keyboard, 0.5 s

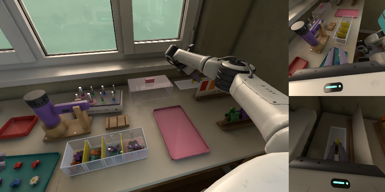R 324 381 639, 72 67 17, 23 0 -97, 13. L -352 307 130, 60 65 47, 62 0 -79, 16. Base. Head -30 38. Camera 442, 0 62 78, 100 0 0

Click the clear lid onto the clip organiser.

R> a16 r94 s13 q6 x13
